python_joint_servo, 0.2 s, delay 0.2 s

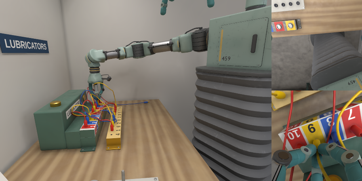R joints 78 62 -84 59 118 -101 13, 511 -576 131, 0 0 -100, 97 25 0, 4, tips 0 -9 147, 10 5 148, -8 5 148. L joints 130 9 -85 85 -97 129 -54, 382 -22 519, 0 0 -100, 0 -100 0, 142, tips 0 82 147, 71 -41 147, -71 -41 147. Torso joints 474. Base. Camera 736 344 384, -46 -86 -23, -88 48 -3
right.servo_j([1.365, 1.091, -1.459, 1.033, 2.066, -1.755, 0.226])
right.gripper.move(0.004)
right.move_thumb(0.000, -0.009, 0.147)
right.move_index(0.010, 0.005, 0.148)
right.move_middle(-0.008, 0.005, 0.148)
left.servo_j([2.266, 0.152, -1.477, 1.478, -1.702, 2.257, -0.942])
left.gripper.move(0.142)
left.move_thumb(0.000, 0.082, 0.147)
left.move_index(0.071, -0.041, 0.147)
left.move_middle(-0.071, -0.041, 0.147)
torso.move(0.474)
base.move(0.000, 0.000, 0.000)

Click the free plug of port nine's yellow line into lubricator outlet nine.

right.servo_j([1.346, 1.090, -1.458, 1.031, 2.052, -1.730, 0.212])
right.gripper.move(0.000)
right.move_thumb(0.000, -0.001, 0.144)
right.move_index(-0.001, 0.000, 0.143)
right.move_middle(0.003, -0.002, 0.142)
left.servo_j([2.266, 0.150, -1.478, 1.475, -1.702, 2.257, -0.943])
